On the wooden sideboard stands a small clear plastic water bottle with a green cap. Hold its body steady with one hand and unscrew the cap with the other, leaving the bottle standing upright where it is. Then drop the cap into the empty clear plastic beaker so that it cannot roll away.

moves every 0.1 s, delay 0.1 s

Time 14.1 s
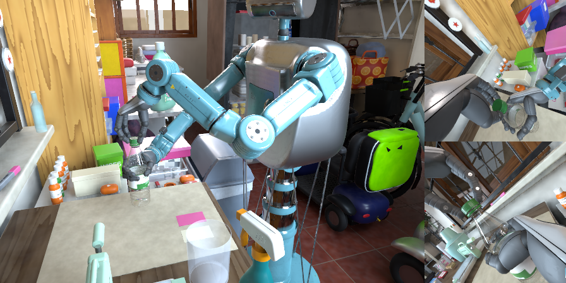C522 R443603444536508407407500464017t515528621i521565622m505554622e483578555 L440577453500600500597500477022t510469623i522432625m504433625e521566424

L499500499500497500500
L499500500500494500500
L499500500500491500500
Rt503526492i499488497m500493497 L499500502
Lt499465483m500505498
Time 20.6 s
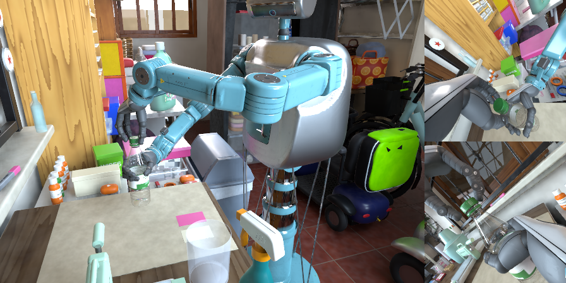C522 R443603444534508406406499466017t518528621i521565622m505554622e484579555 L440577452500600500578500437037t515479625i522428625m504427625e524538409

L500501501500526500500
L499500500500511500500
L500501499500502500500
L499501499
Lt500496500i500502500m500503500e501496498
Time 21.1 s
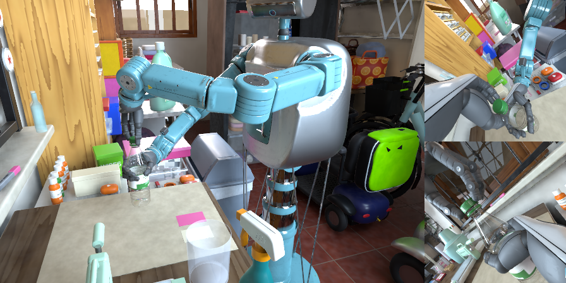C522 R443603444534508406406499466017t518528621i521565622m505554622e484579555 L440577452500600500554500416037t515479625i521427625m504427625e519539415

Lt500494500i500505500m500505500
L499500499500499500500t500494500i500505500m500505500
L499500499500498500500t501497499i500502499m500501499
L499501499500498500500t501486496i500509497m500503498
L499501499500498500500t502477492i500515495m500506497
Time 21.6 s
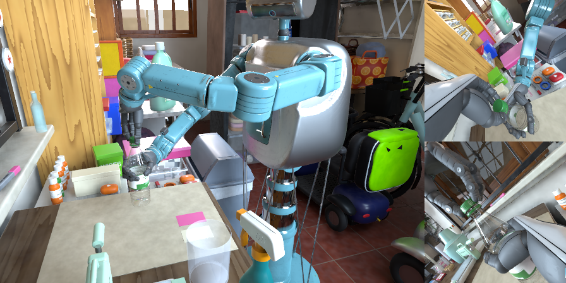C522 R443603444534508406406499466017t518528621i521565622m505554622e484579555 L440577452500600500556500417027t515473624i521430625m504432625e519538414

L499500499500497500500t503469487i499522493m500510497
L500500499500486500500t505464483i499526490m501512496
L499500500500473500500i499527490
L499499499500462500500t505466485
L499499500500456500500t504473490i498521494m500509498
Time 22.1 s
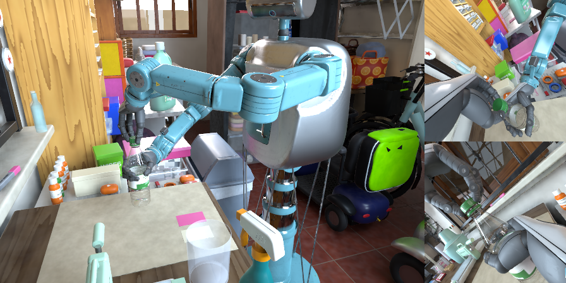C522 R443603444534508406406499466017t518528621i521565622m505554623e484579555 L440577452500600500577500436022t514469623i522431625m505434624e522538411

L499499500500453500500t504477492i498517495m500507498
L499500500501452500500t504480493i498515496m500505498
L499500499501451500500t504487497i499510498m500503499e489490510
L498500499500450500500t503495499i499505499m500500499
L498500499500449500500t502493499i499506499m500501500
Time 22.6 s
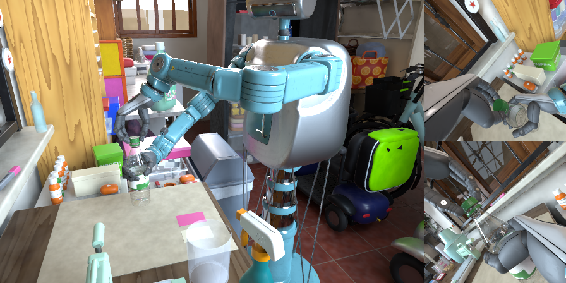C522 R443603444534508406406499466017t518528621i521565622m505554623e484579555 L440577452500600500599500517024t515472624i522431625m504434624e523533410

L498500499500449500500t501491498
L498500499500449500500t502486496i499509498m500502500e473496535
L499500499500449500500t502483495i499509497m500502499
L499500499500452500500t503484496i499509498e477495540
L499501499500457500500e481487539
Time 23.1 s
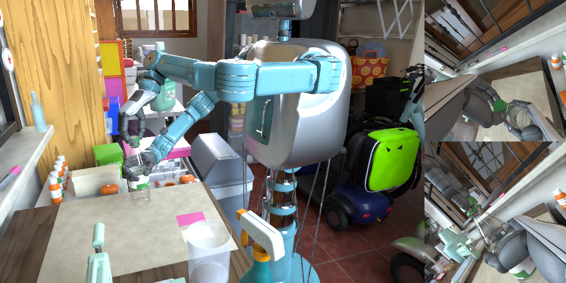C522 R443603444534508406406499465017t518528621i521565622m505554623e483579555 L440576452500600500546500589024t515472624i521432625m504435624e510531426

L499501499499471500500t503482495i500511497m500503499e489485528
L499501499500487500500
Lt502484495i500510497m500502499
L499501498
hold
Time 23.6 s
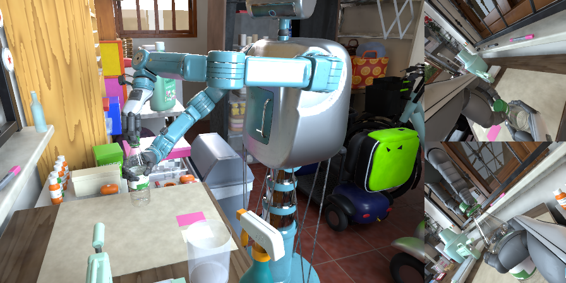C522 R443603444534508406406499465017t518528621i521565622m505554623e484579555 L440576452500600500512500599024t515472624i522433625m504435624e504527438

L499499499500501500500t503482495i499510497
L499497499500501501500t503480494i499512497m500503500
L499495499t503479493i499513496m501503499e502492498
L499495499501500502500e501491498
L499495499501500502500t503481495i499512497e502492497
